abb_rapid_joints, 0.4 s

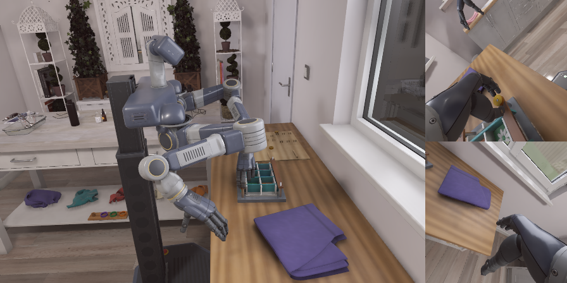R joints 45 101 89 111 -75 -115 -135, 140 -527 202, 0 0 -100, 96 -27 0, 96, tips 15 -12 123, 21 106 124, 4 106 125, -13 107 122, -28 104 102. L joints 6 96 -111 91 123 -34 -43, 340 -132 94, 0 -5 -100, 31 95 -5, 30, tips 16 -24 124, 24 -69 125, 7 -70 125, -10 -41 66, -21 -39 60. Torso joints 531. Base. Camera 113 -1178 755, 10 91 -40, 99 -13 -5
T_ROB_R: MoveAbsJ [44.6,101.0,88.9,110.9,-75.3,-114.9,-134.8], vmax, fine, tool0;
T_ROB_R: g_MoveTo 96.0;
T_ROB_R: Set_thumb [15.0,-12.1,123.1];
T_ROB_R: Set_index [21.1,105.7,124.2];
T_ROB_R: Set_middle [4.0,106.3,125.3];
T_ROB_R: Set_ring [-12.5,106.7,121.6];
T_ROB_R: Set_little [-28.1,104.4,102.2];
T_ROB_L: MoveAbsJ [6.3,95.6,-111.4,91.4,122.9,-34.5,-43.4], vmax, fine, tool0;
T_ROB_L: g_MoveTo 30.3;
T_ROB_L: Set_thumb [15.5,-24.1,124.4];
T_ROB_L: Set_index [24.1,-69.2,125.2];
T_ROB_L: Set_middle [6.6,-69.6,125.4];
T_ROB_L: Set_ring [-9.7,-40.7,66.2];
T_ROB_L: Set_little [-21.5,-38.9,59.6];
Set_torso [531.4];
Set_base [0.0,0.0,0.0];

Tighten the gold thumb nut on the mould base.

T_ROB_R: MoveAbsJ [44.6,100.8,89.1,110.9,-75.1,-114.8,-134.8], vmax, fine, tool0;
T_ROB_L: MoveAbsJ [3.6,89.3,-105.0,81.5,127.1,-51.7,-64.2], vmax, fine, tool0;
T_ROB_L: g_MoveTo 6.9;
T_ROB_L: Set_thumb [15.7,-30.0,123.5];
T_ROB_L: Set_index [23.1,-65.1,125.2];
T_ROB_L: Set_middle [6.0,-64.7,124.4];
T_ROB_L: Set_ring [-9.7,-40.8,66.3];
T_ROB_L: Set_little [-21.3,-38.8,59.6];
Set_torso [532.4];
Set_base [0.0,0.2,0.0];
